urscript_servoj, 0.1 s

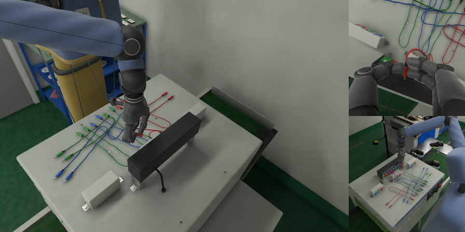R joints 121 40 -122 106 -73 19 38, 759 -265 193, 0 0 -100, -41 91 0, 3, tips 0 -16 159, 15 8 161, -15 11 161. Torso joints 933. Base. Camera 1171 -601 887, -40 54 -74, 74 67 9
servoj([2.1112, 0.6960, -2.1238, 1.8509, -1.2772, 0.3312, 0.6662])
rq_move(250)
set_thumb([0.000, -0.016, 0.159])
set_index([0.015, 0.008, 0.161])
set_middle([-0.015, 0.011, 0.161])
set_torso([0.933])
set_base([0.000, 0.000, 0.0000])

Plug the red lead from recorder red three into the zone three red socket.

servoj([2.1619, 0.7781, -2.1836, 1.8996, -1.2802, 0.3275, 0.6948])
rq_move(255)
set_thumb([0.000, -0.012, 0.157])
set_index([0.015, 0.003, 0.159])
set_middle([-0.015, 0.007, 0.159])
set_torso([0.934])
